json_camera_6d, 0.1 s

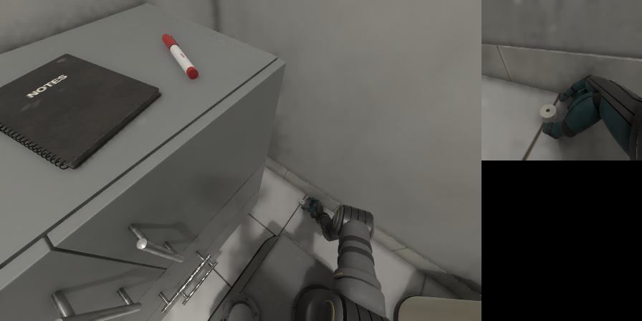R 344 227 994, -55 0 84, 64 -64 42, 30, tips 13 10 104, 13 68 105, 6 36 62. Base. Head 40 57. Camera 985, 0 -54 -84
{"arm": {"position": [0.344, 0.227, 0.994], "rotation": [-0.539, -0.767, -0.348, 0.641, -0.641, 0.422], "gripper": 0.030, "thumb": [0.013, 0.010, 0.104], "index": [0.013, 0.068, 0.105], "middle": [0.006, 0.036, 0.062]}, "base": [0.000, 0.000, 0.000], "head": [0.700, 0.996]}

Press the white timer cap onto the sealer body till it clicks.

{"arm": {"position": [0.335, 0.227, 1.009], "rotation": [-0.539, -0.767, -0.347, 0.642, -0.641, 0.421], "gripper": 0.030, "thumb": [0.012, 0.009, 0.104], "index": [0.012, 0.068, 0.105], "middle": [0.006, 0.036, 0.062]}, "base": [0.000, 0.000, 0.000], "head": [0.699, 0.996]}
